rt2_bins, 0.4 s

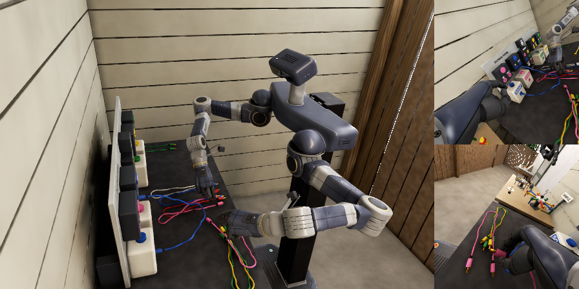R 383 33 152, -19 4 -98, 11 99 2, 8, tips 15 34 124, 24 58 126, 7 57 125, -10 42 56, -22 42 51. L 409 425 335, 13 -32 -94, -75 58 -30, 0, tips 32 -78 94, 29 -110 121, 5 -40 64, -10 -38 58, -22 -38 54. Base. Camera 639 1028 1014, -23 -83 -51, -97 25 2

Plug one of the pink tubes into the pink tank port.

0 161 116 158 113 130 73 255 128 128 128 128 128 128 128 128 128 128 128 128 128 128 128 128 128 128 128 128 128 255 128 128 128 128 128 128 128 128 128 128 128 128 128 128 128 128 128 128
